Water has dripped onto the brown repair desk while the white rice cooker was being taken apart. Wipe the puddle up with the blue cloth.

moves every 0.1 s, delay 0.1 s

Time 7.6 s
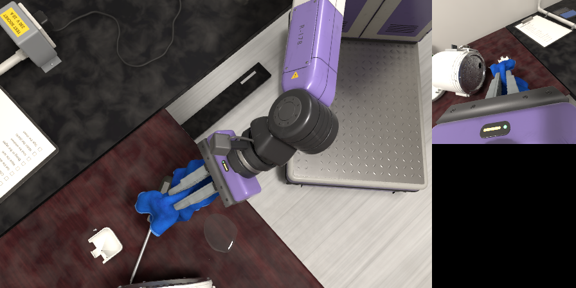C575 R488672270430565469460500591014e556631373

R538512474
R534523478500500499500
R523535485
R513544492
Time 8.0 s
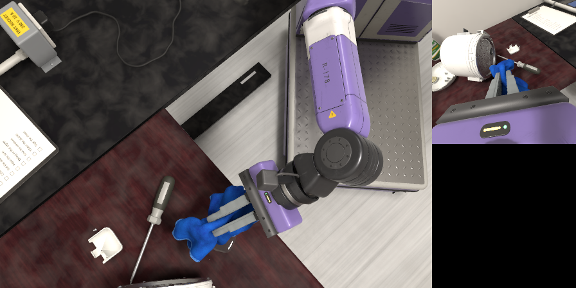C575 R502682260431566470460500592014e555639366

R506547497e512528496
R502545499e513527497
R501538500e511521498
R501530501e509515498
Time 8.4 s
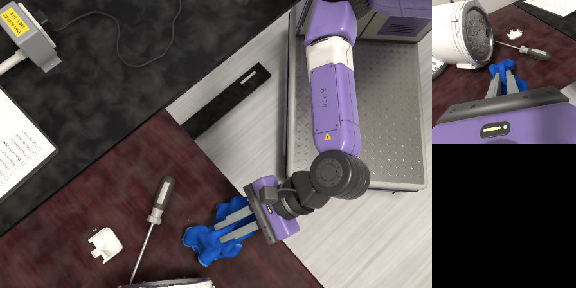C575 R504702259431566470460500592014e560650364

R500523501e507511498
R500517500e505509498
R501509500
hold
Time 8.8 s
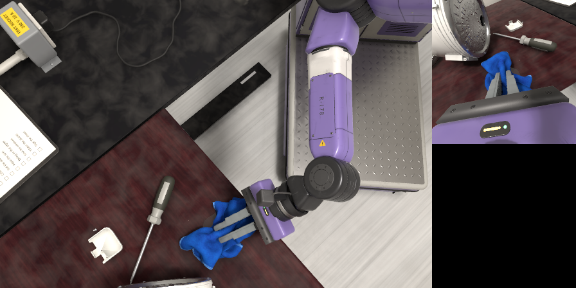C575 R504709259430565469460501592014e563654364

R501505500501500499500
hold
hold
hold
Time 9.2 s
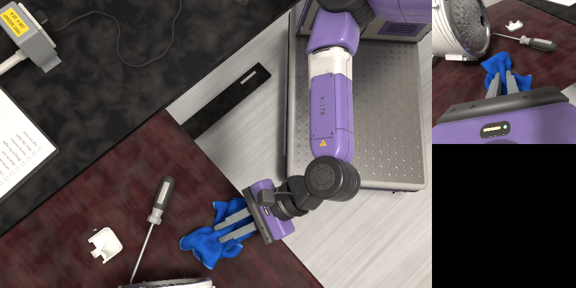C575 R504709259430565469460500592014e563654364

hold
hold
hold
hold
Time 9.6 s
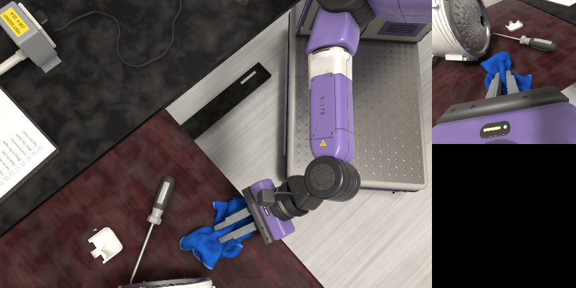C575 R504709259430565469460500592014e563654364

R502504506
R504504510
R510504505
R516504497
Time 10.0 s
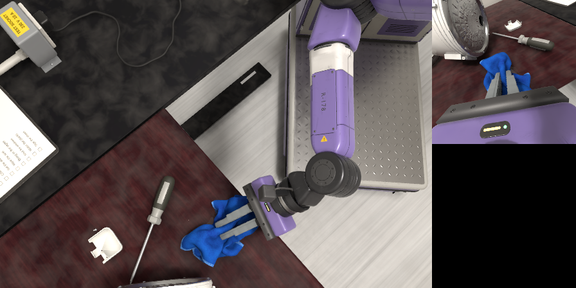C575 R506709261430565469460500592014e564654366

R515504486
R508504478
R498504477
R489504481
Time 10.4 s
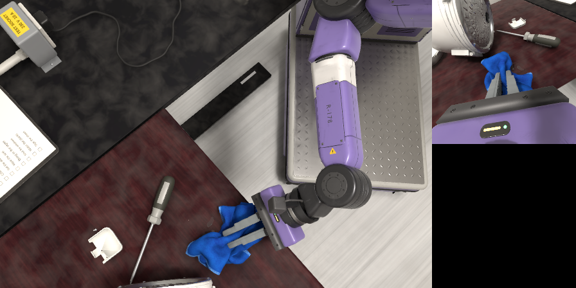C575 R508709254430565470460500592014e561656359

R481503489e494499488
R477503499
R478503509
R481503517
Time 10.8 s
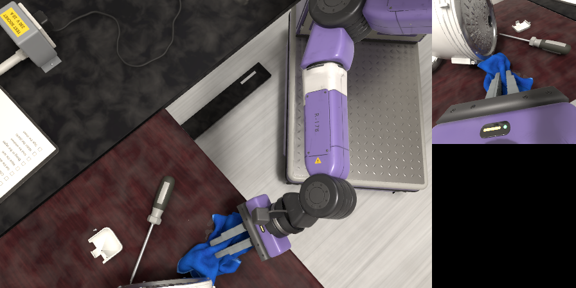C575 R500709253431566469460501591014e559654357

R487503522
R492503526
R500503526
R507503525
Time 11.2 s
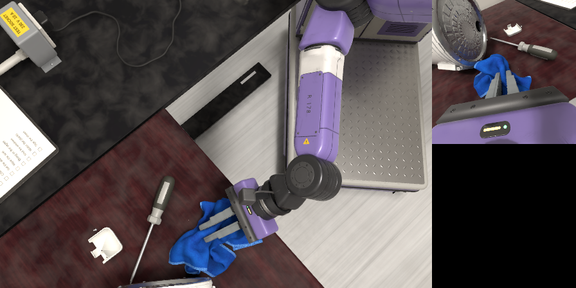C575 R497709263431565469460501591014e562652365

R514503520
R520503514
R524503506e510508507
R525503498
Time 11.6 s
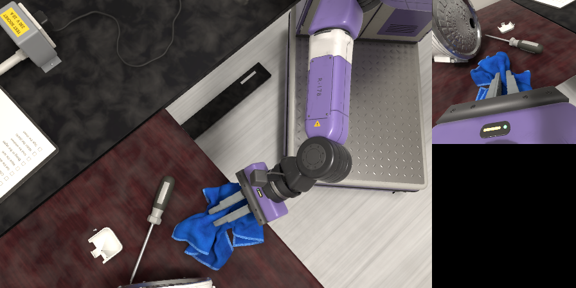C575 R503709268430565469460500592014e567653372

R523503490
R520503483
R516503479
R511503476
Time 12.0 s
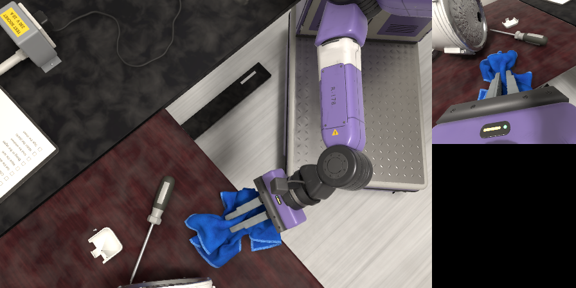C575 R511709262430565470460500592014e566657367

R503503475
R496503475e492506476
R489503479
R483503484
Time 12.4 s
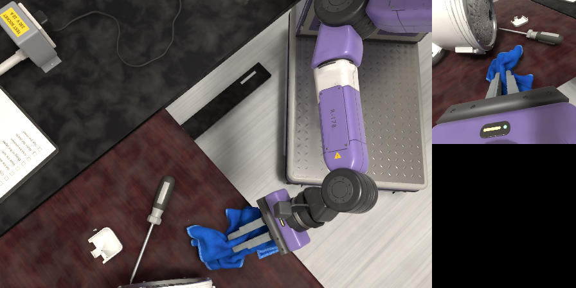C575 R509709253431566470460500592014e563658358

R478503493
R477503502
R479503511
R482503518
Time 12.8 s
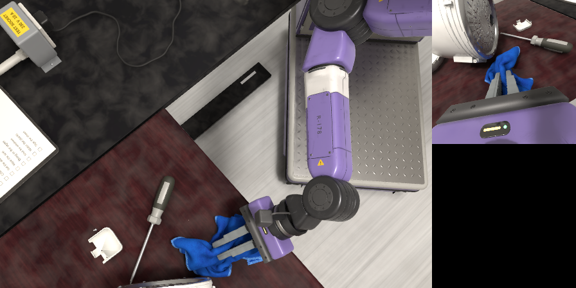C575 R501709252431565469460501592014e560656357

R487503519
R492503516
R496503510
hold
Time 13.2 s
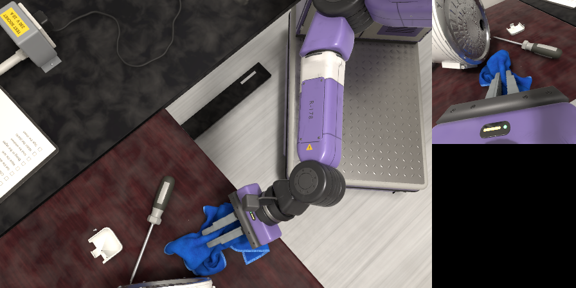C575 R497709258431565469460501591014e561654361

hold
hold
hold
hold
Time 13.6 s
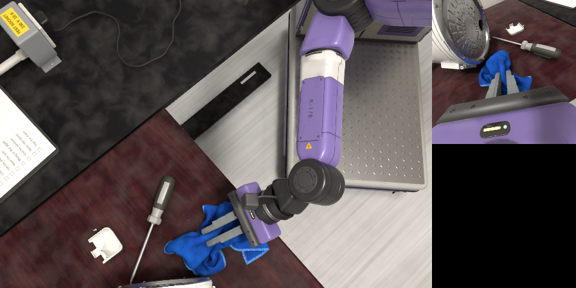C575 R497709258431565469460501591014e561654362

hold
R499494503
R499483503
R499467500e492486502
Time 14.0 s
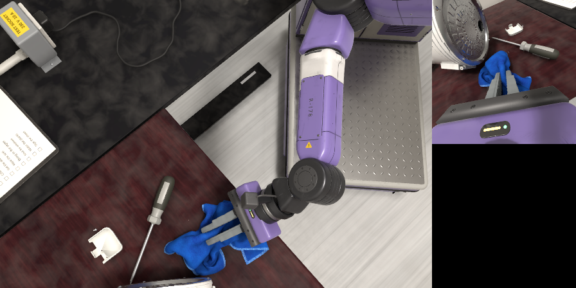C575 R497706258431566470460500592014e560652362

R501455500
R501449500
R500447500
R498447502
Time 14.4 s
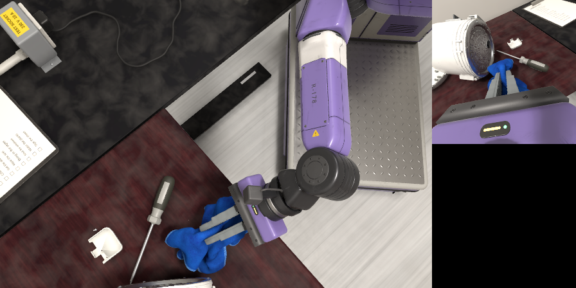C575 R497683258431566470460500592014e555641363

R493449506
R483457514
R473466522500500501500
R466478527e507487521
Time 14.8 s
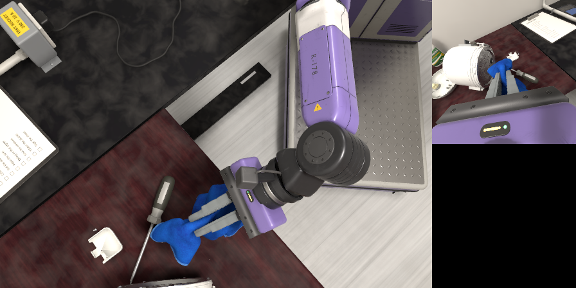C575 R487666265431566470460500592014e552628368

R462490530499499501500
R460496532
R460498533500500502500
R460500533500500502500
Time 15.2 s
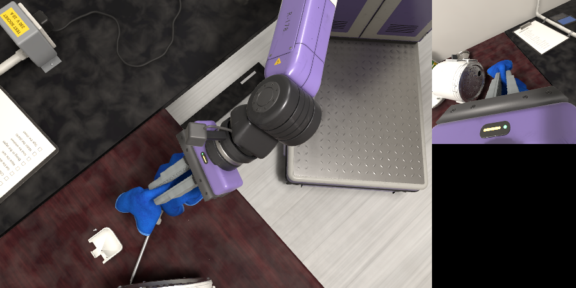C575 R472665278430565469460500592014e556625375

R461503532
R465513529499499502500
R472527523
R483540515500500501500
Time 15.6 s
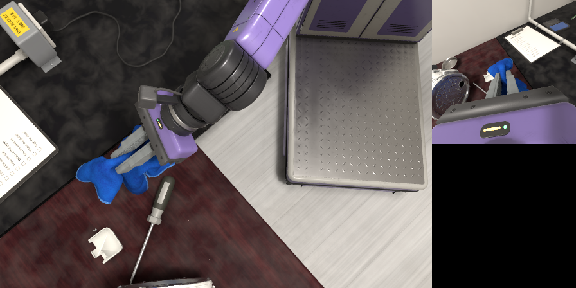C575 R456671290429563468459500591014e558627378

R493547507
R499550501
R501549500
R502543500
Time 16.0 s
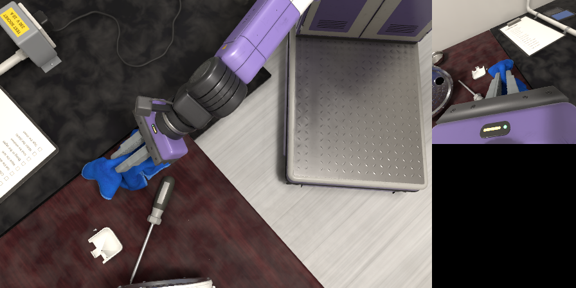C575 R453693292429563468459500591014e560639375

R502534500
R501526499
R501520499
R501511500
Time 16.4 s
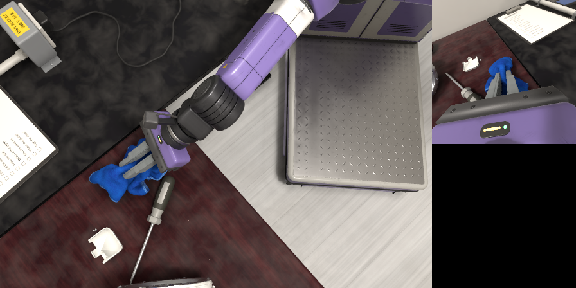C575 R454707292429563468459500591014e562646372

hold
R501499501
hold
hold
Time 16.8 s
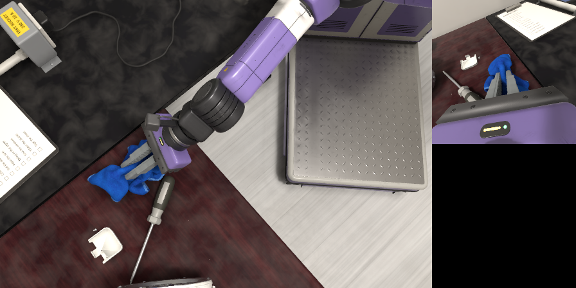C575 R454707292429563468459500591014e562647372

hold
hold
hold
hold
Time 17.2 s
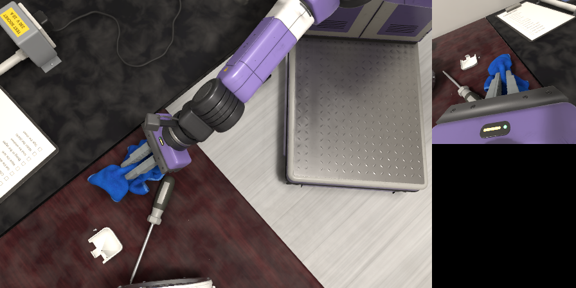C575 R454707292429563468459500591014e562647371

hold
hold
hold
hold
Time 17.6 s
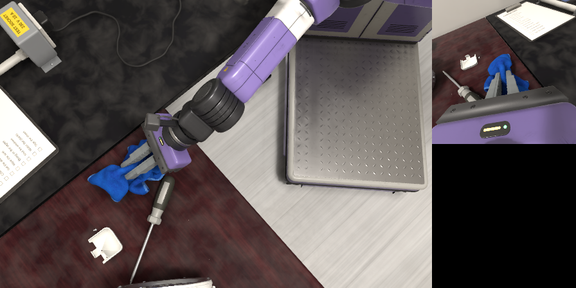C575 R454707292429563468459500591014e562647372

hold
hold
R500499500500500500522
hold
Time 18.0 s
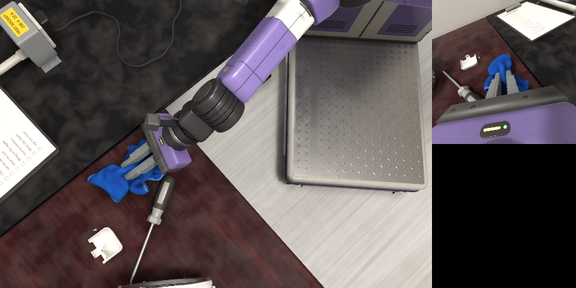C575 R454707292429563468459500591014e562647371

R501498500
hold
hold
hold
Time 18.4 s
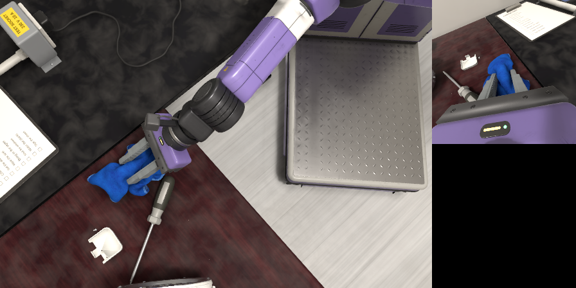C575 R454707292429563468459500591036e562646372

R500498500500500500512
R500496500
R502491500
R504484501
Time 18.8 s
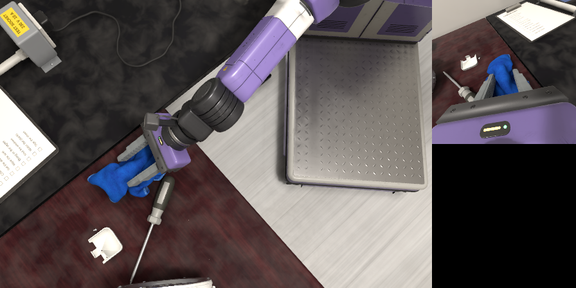C575 R454705292429563468459500591048e562646372

R506476503500500500507
R509465504e503486515
R514457506500500500510
R519454508
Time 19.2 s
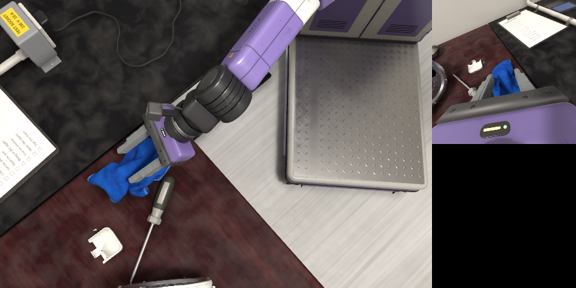C575 R459689294429563468459500591065e563640378

R522455509500500500510
R523458510
R521464509500500500505
R516474507
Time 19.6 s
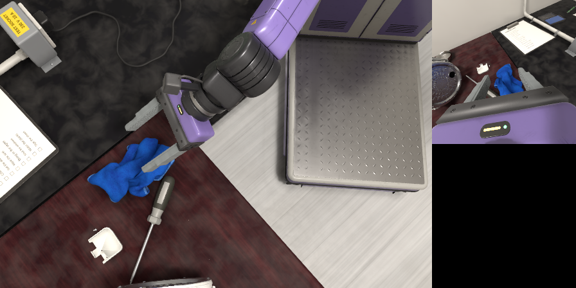C575 R468672298429563469460500591080e567630388

R510484504
R505492502
hold
hold
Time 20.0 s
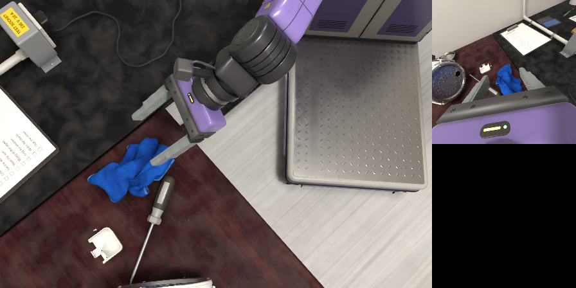C575 R470669299429563469459500591080e568628390

hold
hold
hold
R501497500
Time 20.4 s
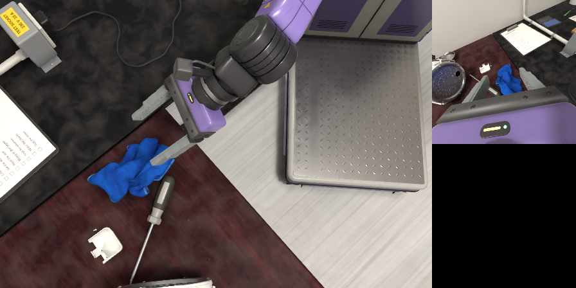C575 R470669299429563468459500591080e568628390

hold
hold
hold
hold
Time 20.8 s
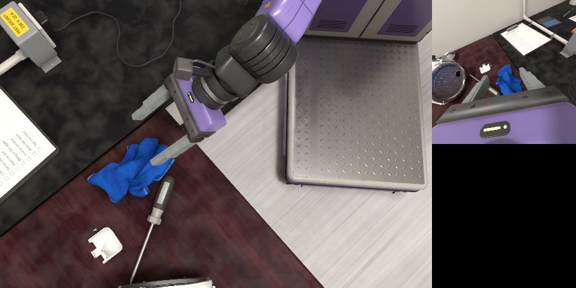C575 R470669299429563468459500591080e568628390

hold
hold
hold
hold
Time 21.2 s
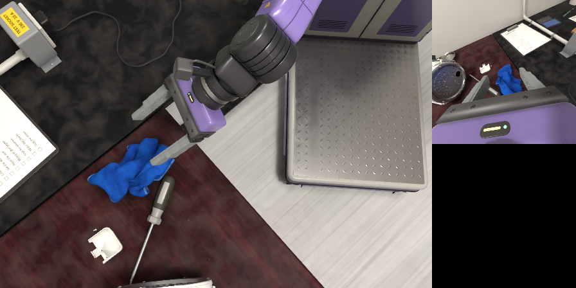C575 R470669299429563468459500591080e568628390

hold
hold
hold
hold
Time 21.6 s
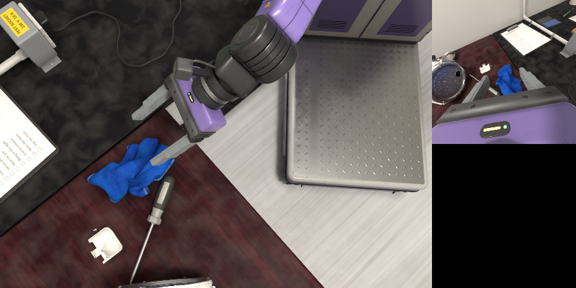C575 R470669299429563468459500591080e568628390

hold
hold
hold
hold
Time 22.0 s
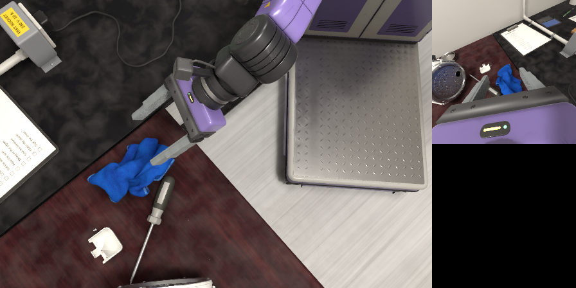C575 R470669299429563468459500591080e568628390

done
